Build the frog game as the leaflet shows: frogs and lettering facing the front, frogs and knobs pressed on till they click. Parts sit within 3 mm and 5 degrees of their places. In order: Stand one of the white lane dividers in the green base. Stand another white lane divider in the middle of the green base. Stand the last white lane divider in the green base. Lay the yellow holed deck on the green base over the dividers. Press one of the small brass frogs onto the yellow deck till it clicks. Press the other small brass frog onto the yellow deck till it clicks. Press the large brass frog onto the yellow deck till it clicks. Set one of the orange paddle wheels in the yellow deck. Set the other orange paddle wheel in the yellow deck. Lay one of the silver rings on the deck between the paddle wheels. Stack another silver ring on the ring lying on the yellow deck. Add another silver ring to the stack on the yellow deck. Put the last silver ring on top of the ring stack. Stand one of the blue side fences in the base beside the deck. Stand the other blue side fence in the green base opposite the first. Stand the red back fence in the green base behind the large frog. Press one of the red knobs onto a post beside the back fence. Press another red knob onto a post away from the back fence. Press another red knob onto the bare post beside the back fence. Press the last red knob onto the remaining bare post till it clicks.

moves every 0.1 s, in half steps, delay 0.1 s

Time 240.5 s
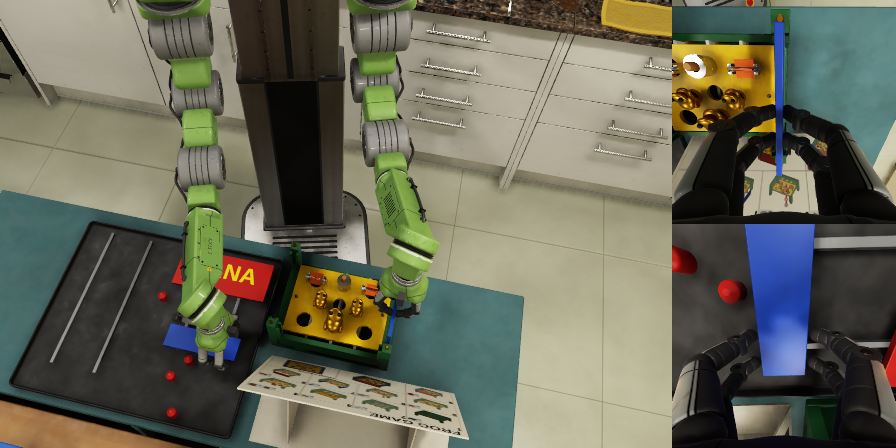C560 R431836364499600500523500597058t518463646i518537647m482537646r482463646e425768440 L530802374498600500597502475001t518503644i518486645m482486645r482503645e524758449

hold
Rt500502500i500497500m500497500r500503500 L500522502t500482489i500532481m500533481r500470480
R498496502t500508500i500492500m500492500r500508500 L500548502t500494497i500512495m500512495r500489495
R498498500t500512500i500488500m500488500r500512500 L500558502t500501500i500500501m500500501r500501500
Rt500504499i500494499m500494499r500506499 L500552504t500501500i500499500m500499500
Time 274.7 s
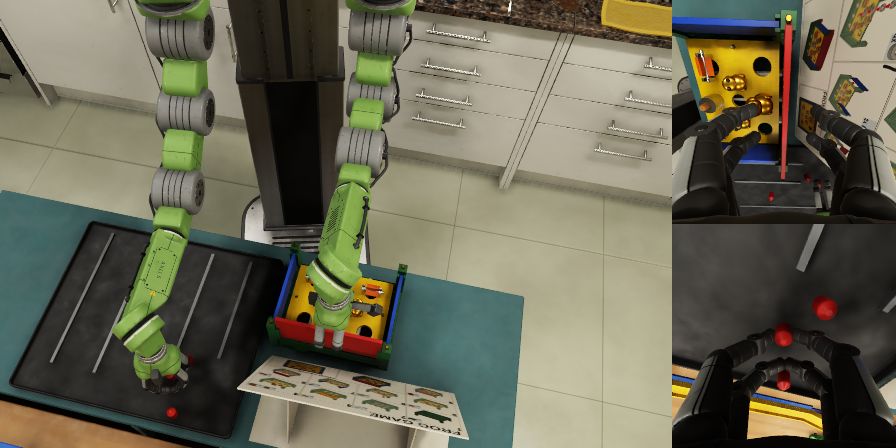C560 R406832343502599487599500515014t518485646i518515646m482506642r482495643e414770429 L500794361500600501480501402059t519537647i518463647m482463647r482537647e512746436

R564442532500548500500 L622510530500474500500
R591438545500570500500 L626518533500472500500
R606434551500582500500 L624520537500470500500
R608434553502586500500 L621520542500470498500
R606434551502586500500 L618520548502472498500
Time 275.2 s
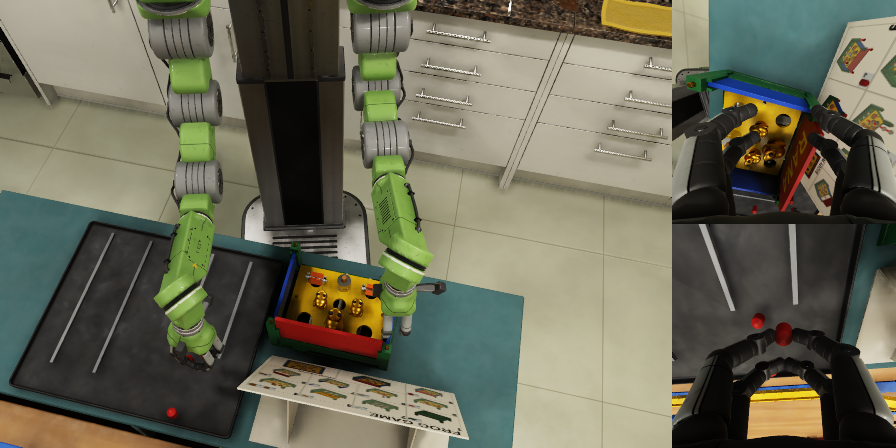C560 R428816354493599487589500455014t518485646i518515646m482506642r482495643e426774437 L533798370499600501507501400059t519537647i518462647m482463647r482538647e525751445

R606436551502586500500 L614518557502472498500
R604438550502584498500e552478497 L609516565500470498500
R597440548500580498500e529484493 L604516572500468498500e529510543
R576458538500564500500 L599516578500468498500
R553478525502544500500 L595514585502468498500
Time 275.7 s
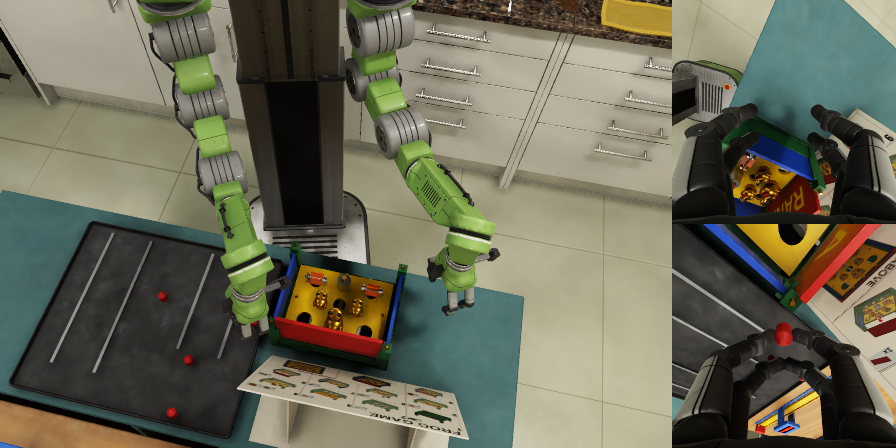C560 R454801366487599494537499407014t518485646i518515646m482506642r482495643e438768437 L563803387499600501534501406059t519537647i518462647m482463647r482538647e533755457

R524496514502522500500e510470501 L588512591502468498500e517526545
R505502506 L580512596500468500500e513524545
R498506502502500498500 L573512603500466500500e505518550
L566508610502464498500e501520548
R498500502e500500496 L558508615502464498500e495522547
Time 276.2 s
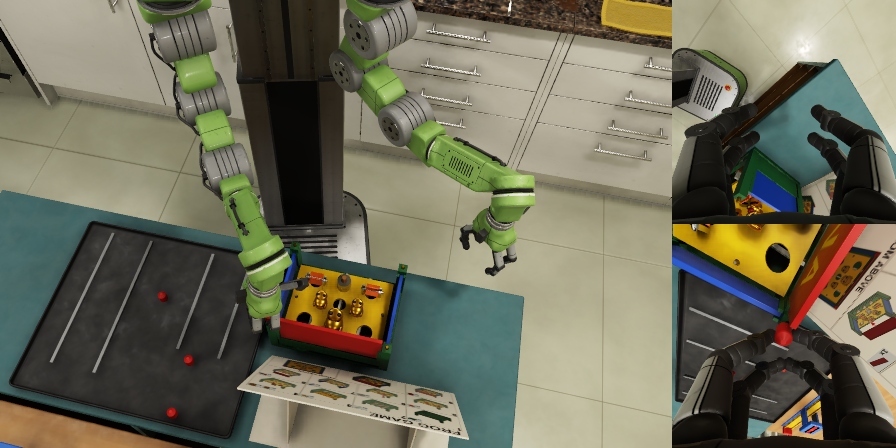C560 R457801368487599497528501404014t518485646i518515646m482506642r482495643e439765438 L585807413499600500562501421059t519537647i518462647m482463647r482538647e536761470

Re500496502 L552506617502464498500
L544504616502466500500
Re500496498 L538504611500468500500e489518533
Re500496498 L527504590500474498500e492522523
L519504564502480498500
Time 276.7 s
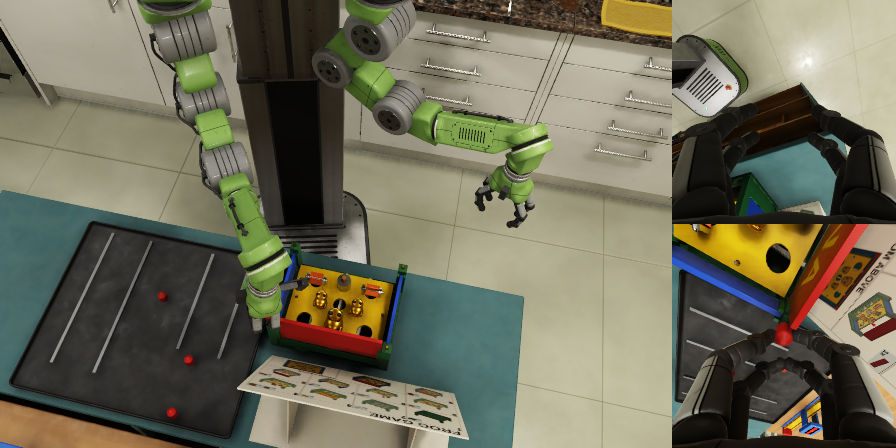C560 R457801368487599497528501404014t518485646i518515646m482506642r482495643e439764438 L597808442499600499582500443059t519537647i518462647m482463647r482538647e533765481

L509500533
hold
L498498502502500500500
hold
hold
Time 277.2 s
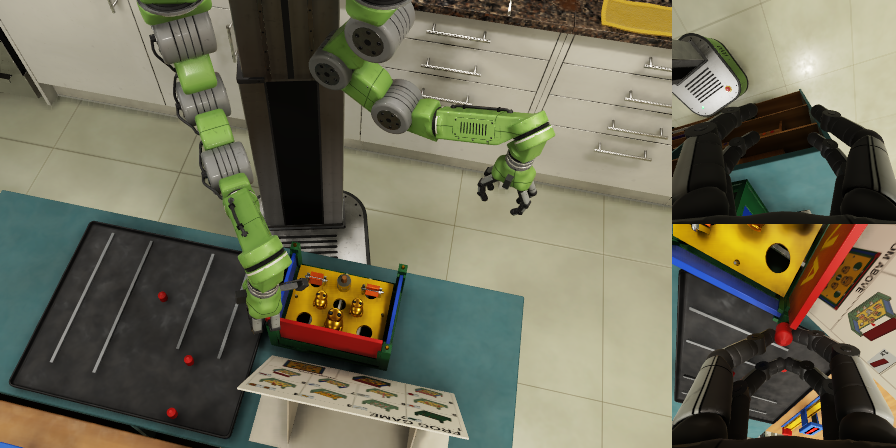C560 R457801368487599497528501404014t518485646i518515646m482506642r482495643e439764438 L598809446500600500585500447059t519537647i518462647m482463647r482538647e532765482

hold
R496500502 L498498500
R494500501 L496498500
L496498500
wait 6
R502500500500500498500t500525487i500466481m500477486r500523485
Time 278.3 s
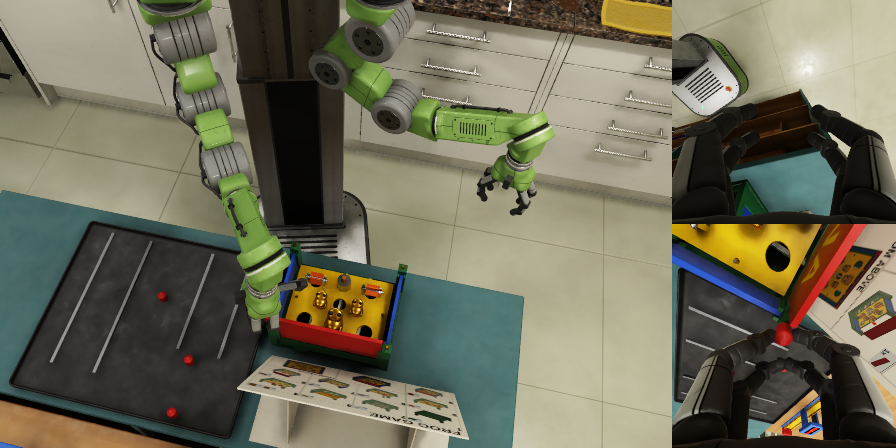C560 R457802367487599497528501404014t518485646i518515646m482506642r482495643e439764438 L598808446500600500585500447059t519537647i518462647m482463647r482538647e532765482

R504502498502500496500t500535478i500454467m500465473r500535472
R502508498t500535477i500453466m500464472r500536471
R500514500t500535477i500452465m500464472
R498520502
R496520502
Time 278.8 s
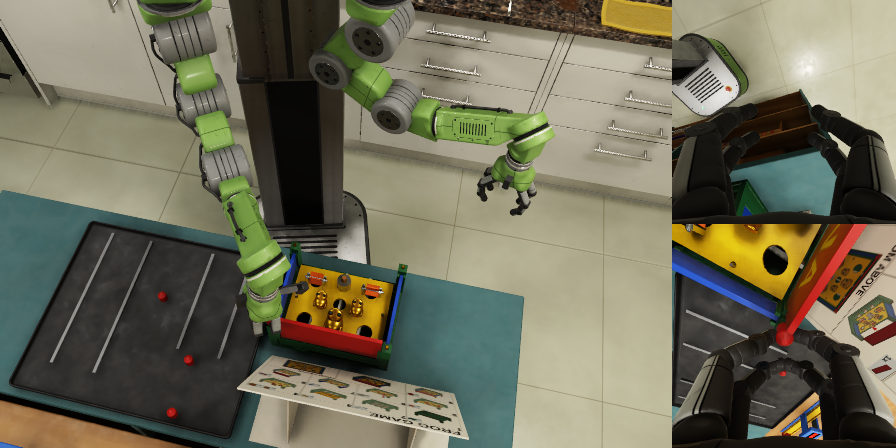C560 R458805367488599498528501404012t518487645i518515646m482505642r482496642e439766437 L598808446500600500585500447059t519537647i518462647m482463647r482538647e532765482

R494520505
R494526505
R494526503
R494526503
hold
